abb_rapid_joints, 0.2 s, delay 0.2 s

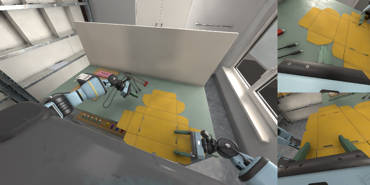R joints 36 52 -57 105 -63 46 -84, 340 -115 869, -4 91 -42, 100 5 1, 96. L joints 60 42 -55 75 -73 59 -67, 553 197 910, 18 -76 -63, -97 -24 1, 0. Torso joints 499. Base. Camera 115 27 1425, 66 23 -71, 33 -94 0
T_ROB_R: MoveAbsJ [36.5,52.4,-56.9,105.3,-63.4,45.5,-84.2], vmax, fine, tool0;
T_ROB_R: g_MoveTo 95.9;
T_ROB_L: MoveAbsJ [60.1,42.4,-55.0,75.4,-73.5,58.6,-66.8], vmax, fine, tool0;
T_ROB_L: g_MoveTo 0.0;
Set_torso [498.5];
Set_base [0.0,0.0,0.0];

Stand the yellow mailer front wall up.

T_ROB_R: MoveAbsJ [31.0,53.1,-54.1,107.8,-66.1,39.2,-96.5], vmax, fine, tool0;
T_ROB_L: MoveAbsJ [60.2,42.3,-55.0,75.1,-73.4,58.6,-66.9], vmax, fine, tool0;
T_ROB_L: g_MoveTo 0.4;
Set_base [0.1,-0.1,0.0];
